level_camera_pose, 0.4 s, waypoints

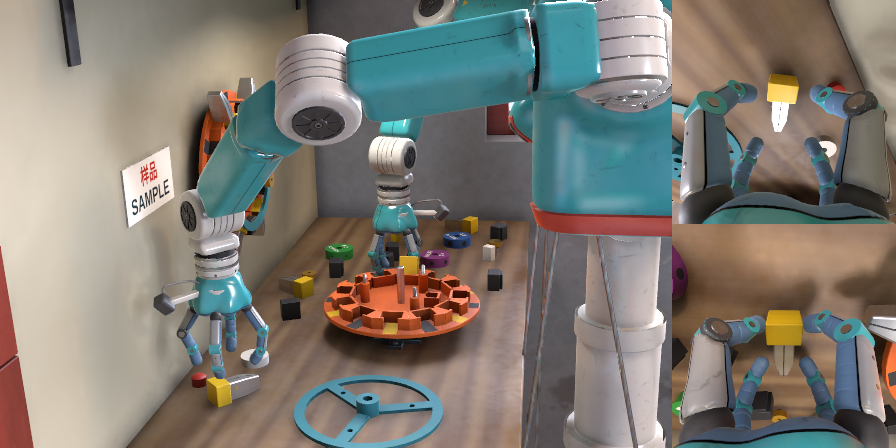R 88 559 1550, 0 100 0, -82 0 -57, 50, tips 0 -31 123, 32 0 123, 0 32 123, -32 0 123. L -180 528 1122, 0 100 0, -100 0 6, 67, tips 0 40 124, 41 0 123, 0 -40 123, -41 0 123. Base. Camera 592, -1 29 96, 100 5 0
R522640638500600500418500443050t500500500i500500500m500500500r500500500 L455632530500600500400500506067t500500500i500500500m500500500r500500500 B500500500

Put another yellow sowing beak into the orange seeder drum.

R522640638500600500418500443042i499500500m500492500r508500500 L455632531
